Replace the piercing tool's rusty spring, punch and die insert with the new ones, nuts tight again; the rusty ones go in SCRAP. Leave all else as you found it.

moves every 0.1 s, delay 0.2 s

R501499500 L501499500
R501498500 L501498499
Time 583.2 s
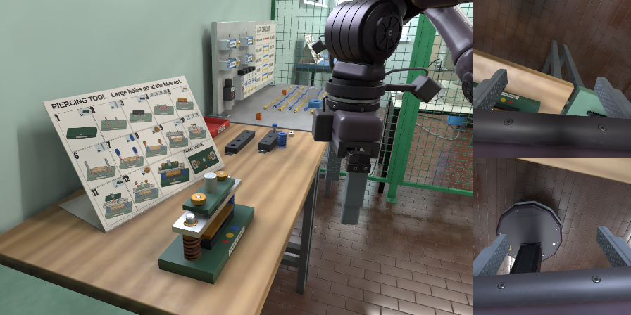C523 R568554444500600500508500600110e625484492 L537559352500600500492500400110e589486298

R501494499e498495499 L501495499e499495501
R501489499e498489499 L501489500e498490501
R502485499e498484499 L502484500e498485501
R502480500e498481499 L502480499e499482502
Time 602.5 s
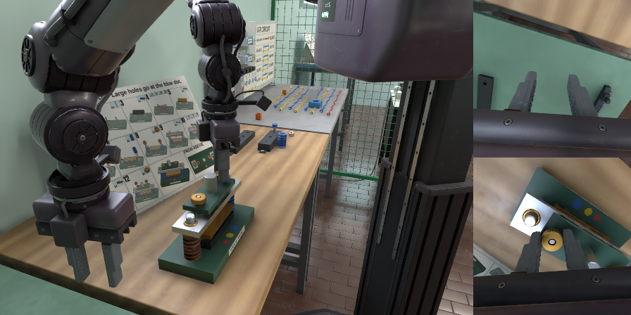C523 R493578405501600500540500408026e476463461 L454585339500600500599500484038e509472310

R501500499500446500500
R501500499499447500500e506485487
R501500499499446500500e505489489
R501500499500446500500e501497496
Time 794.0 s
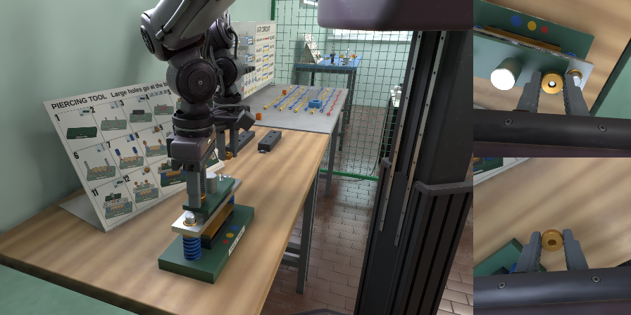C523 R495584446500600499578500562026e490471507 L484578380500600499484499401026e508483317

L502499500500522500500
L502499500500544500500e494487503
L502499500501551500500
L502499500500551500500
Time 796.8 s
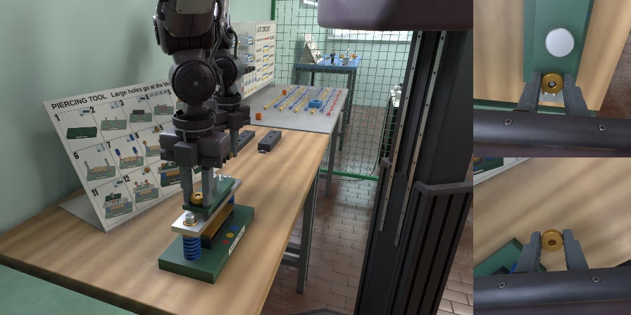C523 R495584446500600499578500562026e490471507 L484578380500600500591500459026e501462325

L502499501500479500500
L502499501501458500500
L502500499500450500500
L502500498500449500500
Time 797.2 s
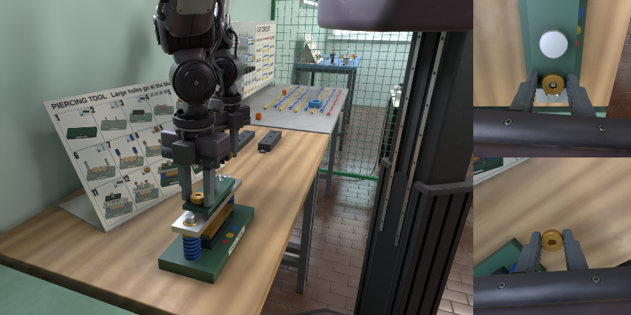C523 R495584446500600499578500562026e490471507 L484578381500600500593500464037e501463325

L502500499500448500500
L501500499500448500500
L501499499500449500500
L501499499500449500500
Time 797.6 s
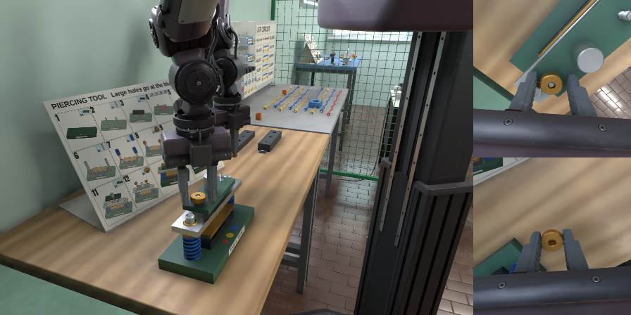C523 R495584446500600499579500562026e490471507 L484578381500600500591500542037e504470320

L501500500500448500500
L502500500500449500500e504511498
L501499499500449500500
L501499499500449500500
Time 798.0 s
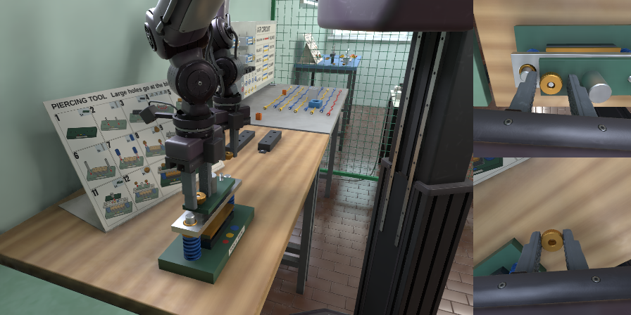C523 R495584446500600499578500562026e490471507 L484578381500600500534500594037e506477318

L501500499500449500500
L501500500500449500500e503509500
L501500499500448500500e500501501
L502499500499448500500e499500502
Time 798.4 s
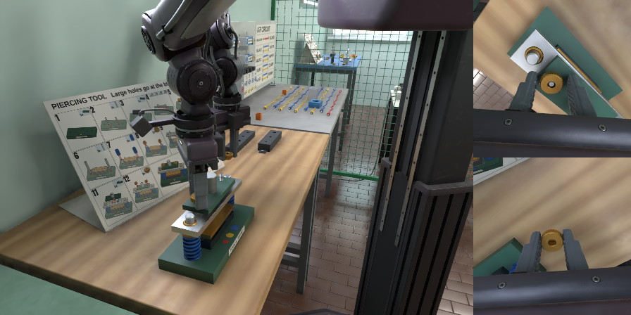C523 R495584446500600499578500562026e490471507 L484578381500600500458500591037e509482316

L502499500500449500500e498499503
L501500500500449500500e499500501
L501499499500449500500e499499501
L501499499500449500500
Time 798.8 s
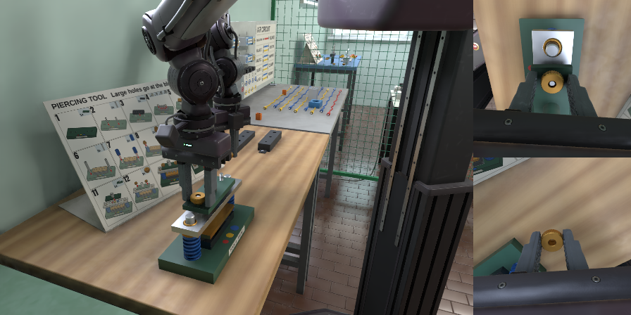C523 R495584446500600499578500562026e490471507 L484578381500600500406500533037e509483316

L501499499500449500500e499499501
L502500499500448500500
L501499500500448500500e498497502
L502500499500449500500
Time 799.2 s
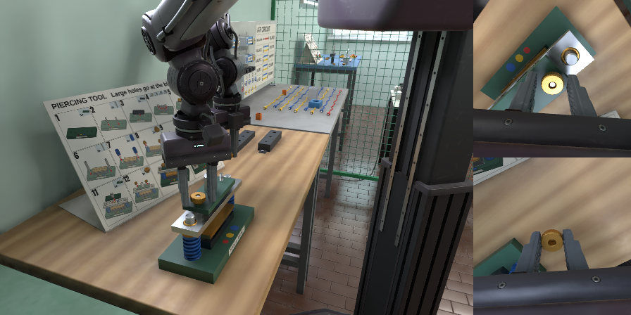C523 R495584446500600499578500562026e490471507 L484578380500600500410500457037e509483316

L501499499500449500500e498497502
L502500499500452500483
L501499500500471500500
L501499499500490500500
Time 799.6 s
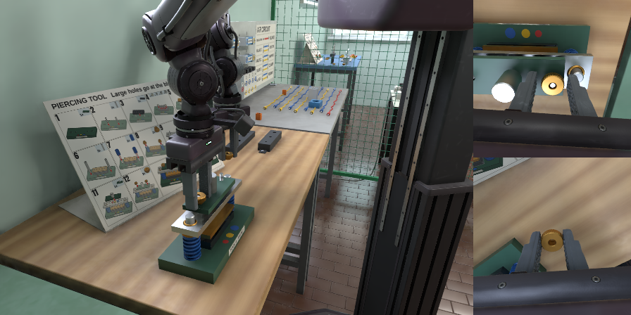C523 R495584446500600499578500562026e490471507 L484578380500600500467500405037e509482317

L501499499
hold
hold
hold
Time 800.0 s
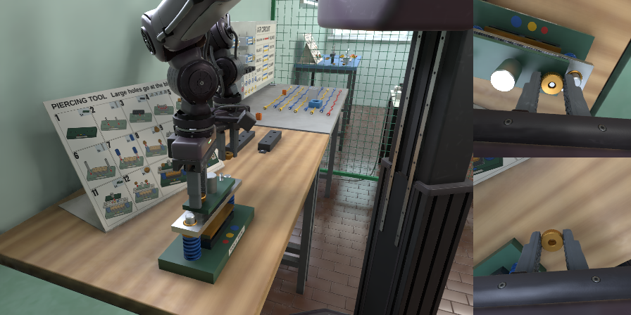C523 R495584446500600499578500562026e490471507 L484578380500600499484499401027e509484316

hold
L501499500500500500490
Le498497501
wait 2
L501499500500522500500
L501499500500544500500
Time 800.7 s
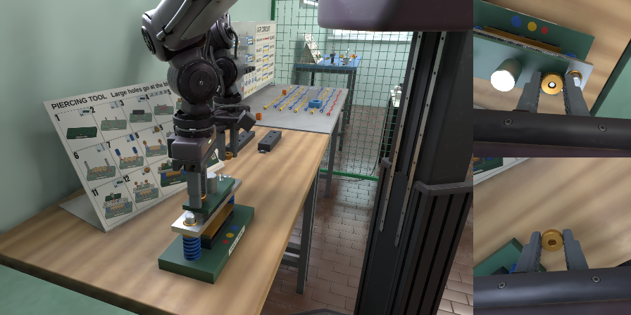C523 R495584446500600499578500562026e490471507 L484578380500600499484499401027e509483317

L501499500500551500500e494486504
L501499500500551500500
L501499500500551500500
L501499500500552500500e494485504
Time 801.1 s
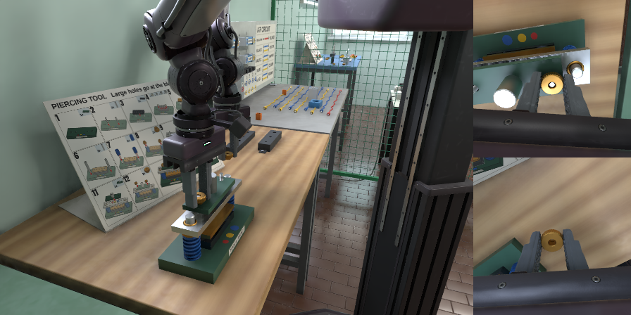C523 R495584446500600499578500562026e490471507 L484578380500600499436499423027e507479317

L501499500500551500500
L501499500500551500500
L502499500500551500500e494484507
L502499500500552500500
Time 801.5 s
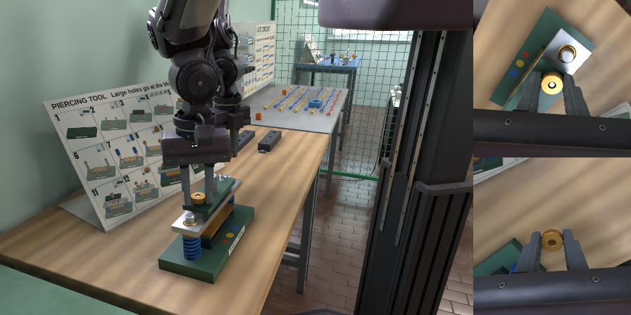C523 R495584446500600499578500562026e490471507 L484578380500600500400500491027e505473319

L502499501500552500500
L502499501500551500500e494485512
L502499500500551500500
L502499500500551500500e497492507
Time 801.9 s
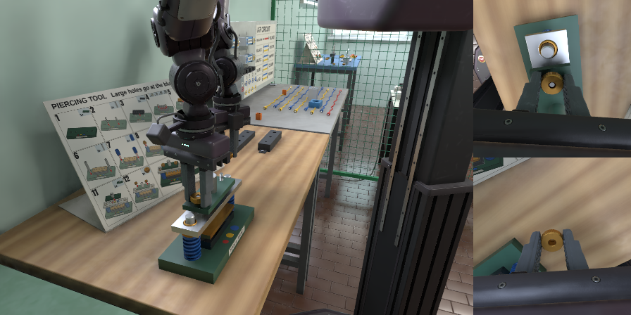C523 R495584446500600499578500562026e490471507 L484578380500600500424500565027e502466322

Re500502499 L502499500500551500500e499498503
L502499500500552500500e500500502
L502499500500552500500e500501502
L502499500500551500500e500500502
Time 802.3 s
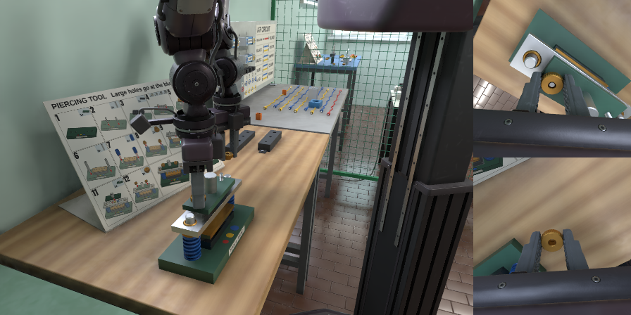C523 R495584446500600499578500562026e491471508 L484578380500600500492500600027e501462325

L502499500500551500500e500502502
Re499500498 L502499500500552500500e499500502
Re499500498 L502499500500551500500e499500502
Re499500499 L502499500500551500500e500502501
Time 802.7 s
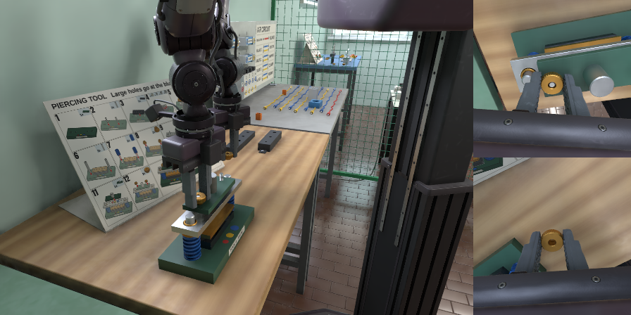C523 R495584446500600499578500562026e491471508 L484578380500600500573500569027e501461325

Re499500498 L502499500500551500500e500502500
Re499500498 L501499500500551500500e500502500
L501499500500552500500e501503499
L501499500500548500515e500500501
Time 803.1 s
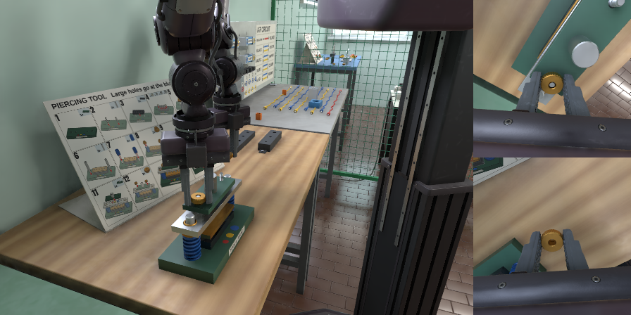C523 R495584446500600499578500562026e491471507 L484578380500600500600500507027e501462325

L501499500500529500510
L501499500500506500500
L501499500500480500500
L501500499500459500500
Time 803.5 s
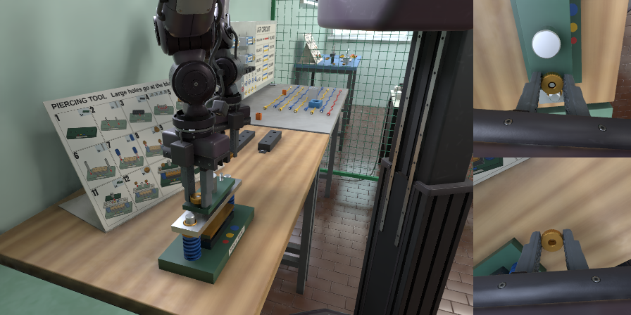C523 R495584446500600499578500562026e491471507 L484578380500600500584499445027e501462325

L501500498500450500500
L501500498500448501500
L501500499500448501500
L501499500500449500500
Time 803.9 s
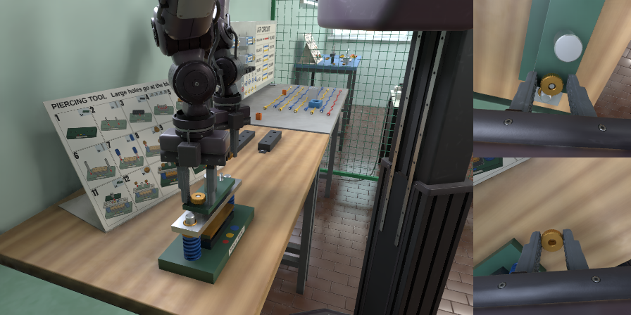C523 R495584446500600499578500562026e491471507 L484578381501600500600499493037e502466322

L501499500500449500500
L501500499500449500500
L501500499500449500500
L502500499500449500500
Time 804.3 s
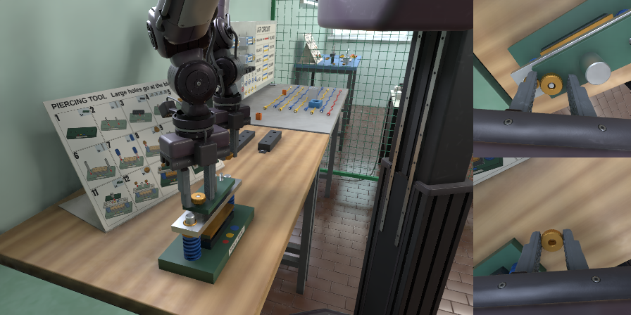C523 R495584446500600499578500562026e491471507 L484578381500600500568500573037e506475318

L502499499500448500500
L501499500500449500500e504510499
L501500500500449500500
L501500499499449500500e501505501
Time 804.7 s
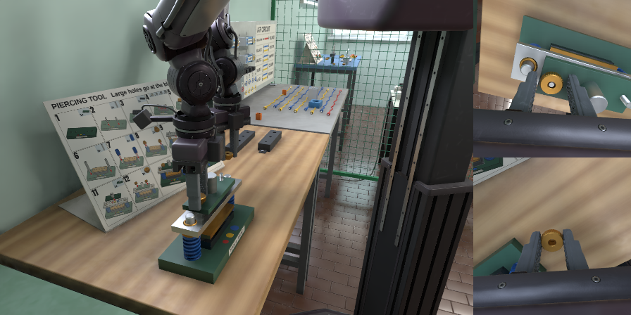C523 R495584446500600499578500562026e491471507 L484578381500600501495499600037e508481317

L501499499500449500500e499501502
L501499500500449500500e500502501
L502500500500448500500e500501501
L502500499500448500500e500501501
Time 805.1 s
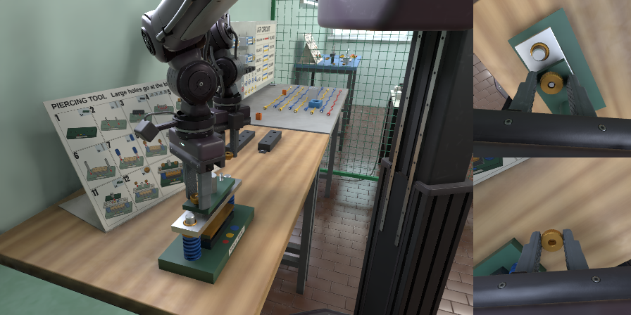C523 R495584446500600499578500562026e491471507 L484578381500600500433500574037e509483316

L501499499500449500500e499499501
L501499499500449500500e498499503
L501499500500449500500e498498502
L501500500500449500500
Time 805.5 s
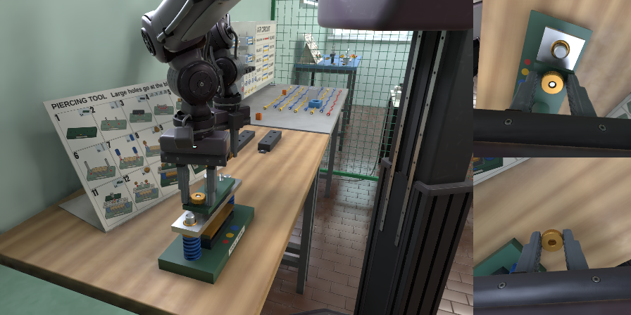C523 R495584446500600499578500562026e491471507 L484578381500600500400500494037e509483316

L501499500500449500500e500500500
L502499498500449500500e499499501
L501499499500449500500e498497501
L502500499500452500483
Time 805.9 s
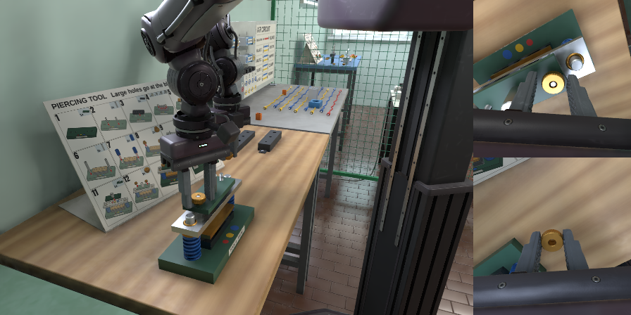C523 R495584446500600499578500562026e491471507 L484578381500600500427500432037e509483317

L501499500500470500500e501502500
L502500499500490500500
hold
hold
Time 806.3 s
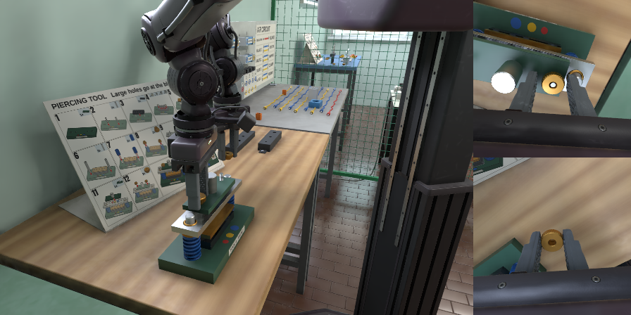C523 R495584446500600499579500562026e491471508 L484578381500600500483500401036e509484316

hold
hold
L501499500500522500490
L501499500500544500500
L501499500500551500500e493485504
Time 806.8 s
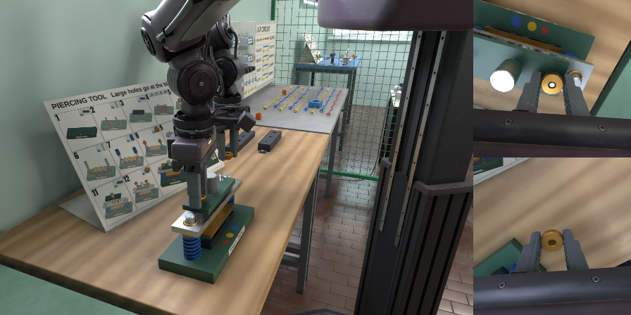C523 R495584446500600499578500562026e491471507 L484578380500600500471500404027e509483317

L501499500500551500500
L501499500500551500500
L501499500500551500500
L501499500500551500500e493484507
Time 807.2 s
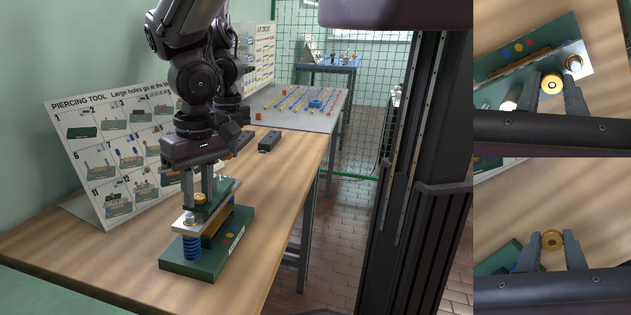C523 R495584446500600499578500562026e491471507 L484578380500600500417500445027e507478318

L501499501500551500500
L501499501500551500500
L501499501500551500500
L501499501500551500500e494483509
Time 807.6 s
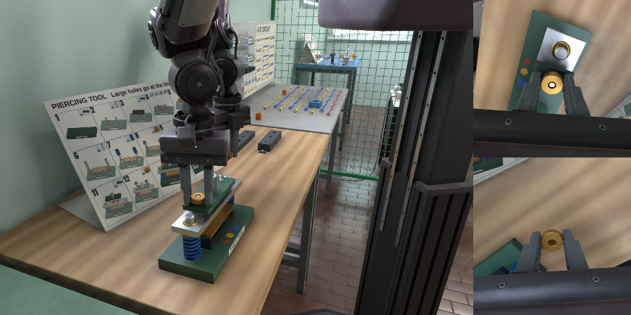C523 R495584446500600499578500562026e491471507 L484578380500600500402500520027e504472320

L501499501500551500500
L501499501500551500500
L501499500500551500500e497491507
Re499500498 L501499500500552500500e498494505
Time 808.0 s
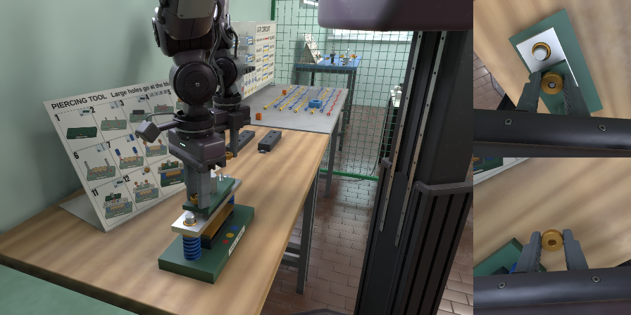C523 R495584446500600499578500562026e491471507 L484578380500600500445500583027e502465323

Re499499499 L501499500500552500500e499499501
L501499500500551500500e500500501
L501499500500551500500e500500502
Re500501500 L501499500500551500500e500501500
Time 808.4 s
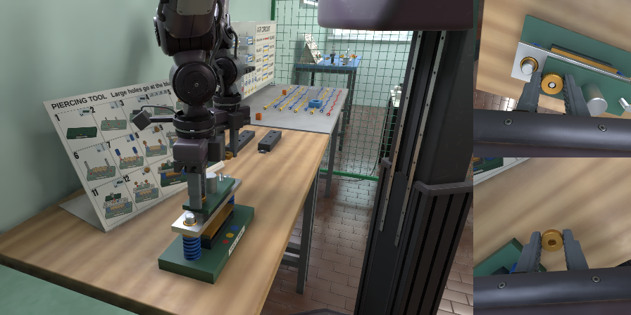C523 R495584446500600499578500562026e491471507 L484578380500600500530500595027e501462325

L501499500500551500500e500502501
L501499500500551500500e500502501
Re499500499 L501499500500551500500e500502500
L501498500500551500500e500500501
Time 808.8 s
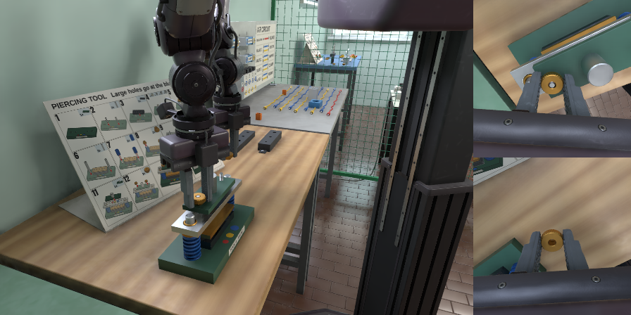C523 R495584446500600499578500562026e491471508 L484578380500600500584500554027e501462325

L501498500500551500500e500501501
L501498500500551500500e500498502
Re499499499 L501498500500548500500e500500501
L501498500500529500500
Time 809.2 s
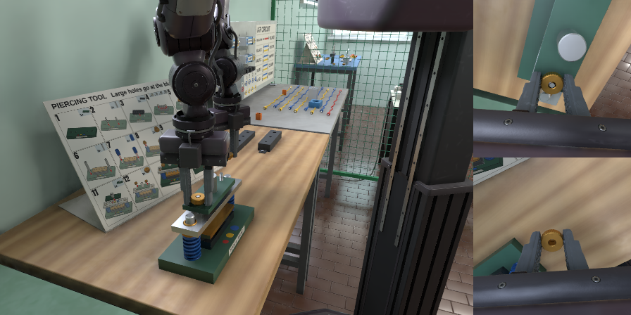C523 R495584446500600499578500562026e491472508 L484578380500600500598500479027e501463325

L501498500500509500500
hold
hold
L501498500500500500515
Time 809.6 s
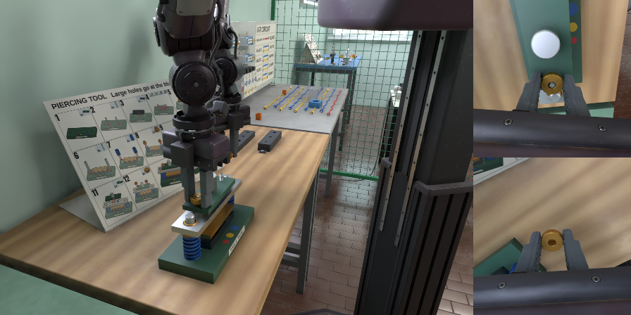C523 R495584446500600499578500562026e491471508 L484578380500600500584500446027e501462325

L501498500500500500511
hold
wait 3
L502500499
hold
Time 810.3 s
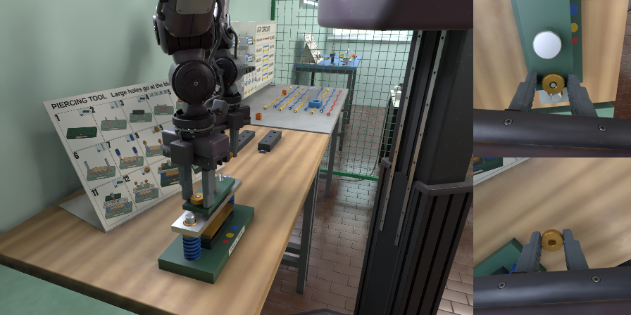C523 R495584446500600499579500562026e491471508 L484578381500600500584500446038e501462325

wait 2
L501494499
L501484499
R501495493501497500500 L500480495500498500500
R500487482501493500500 L497484487500493500500
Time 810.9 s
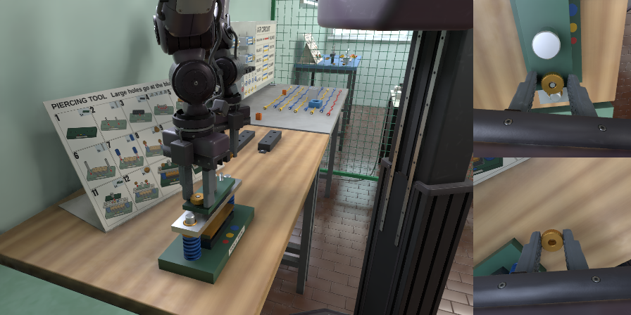C523 R495584446500600499578500562026e491471508 L484577381501600500584499446038e501462325

R499480469500488500500 L492492474500486500500
R499475460500484500500 L488501462501479500500
R499473456501483500500 L486508456501475500500
R499474456501483500500 L486512455500474500500
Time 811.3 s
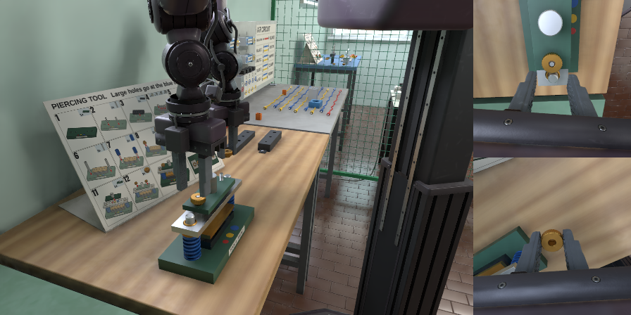C523 R495579439500600500571500570026e486470501 L482571375500600499590499456038e504458319

R499475457500483500500 L485514457499475500500
R499476458499483500500e487485458 L486516459500475501500
R499481461499484500500e490488460 L488518465500479501500e512519486
R500489467500486500500 L492518473500485500500e508521492
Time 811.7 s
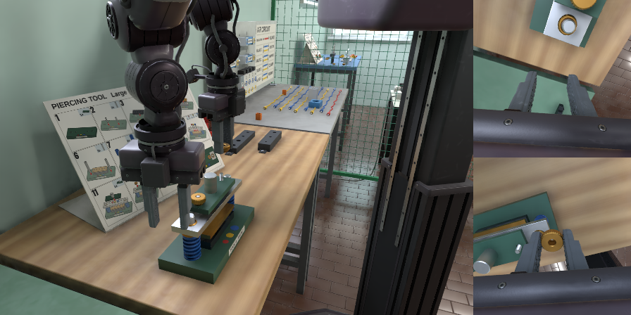C523 R494568419500600500550499586026e477466483 L475576355501600500600499494038e510461308

R500496478500491501500 L496513484499491500500
R500499491 L498506494499496501500
R501499500499499500500
L501498502500500500500
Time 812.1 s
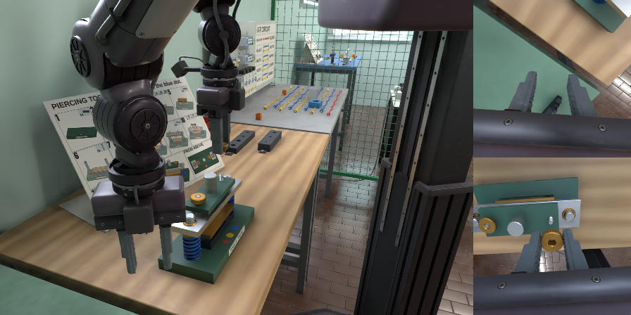C523 R493563404500600501532499595026e474463468 L470584343500600500598500519038e514468303

hold
hold
L501500500
R501506501
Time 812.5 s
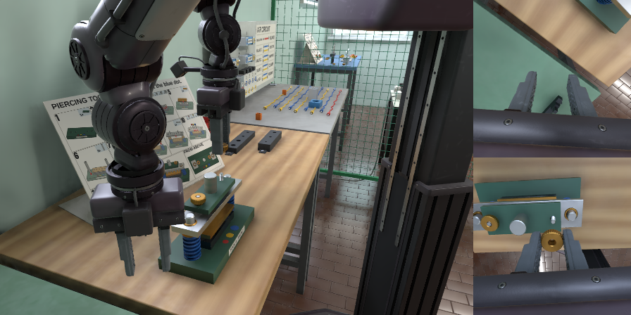C523 R493562404500600500531500595026e474463468 L470584343500600500598500519038e514468303

R501516502
R501522502
R501523502
R501519501
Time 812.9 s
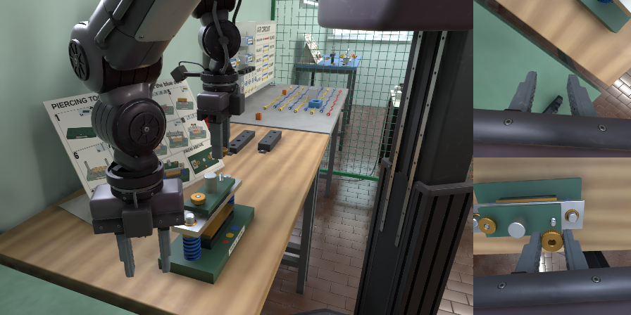C523 R493566404500600500531500595026e474465468 L470584343500600500598500519038e514468303

R501511501
R501506500
R501505500
R501506501
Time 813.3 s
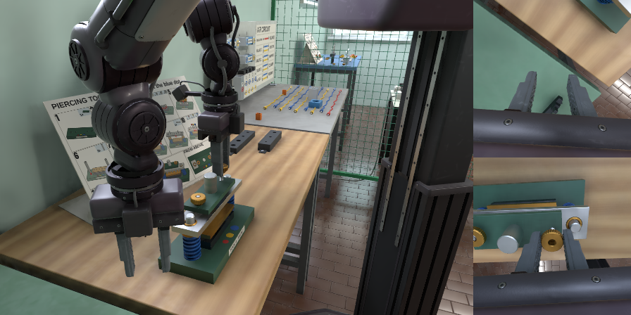C523 R493574405500600500531500595026e475470467 L470584343500600500598500519038e514468303

R501506501
R501504501
R501501500
hold
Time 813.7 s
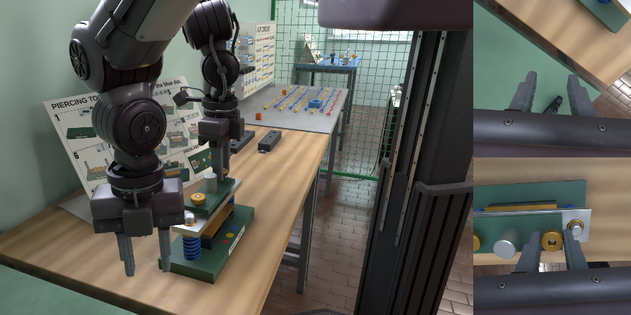C523 R493577405500600500531500595026e475471467 L470584343500600500598500519038e514468303

hold
R501501500500523500500
R501501500500546500500
R501501500500553500500
R501501500500554500500
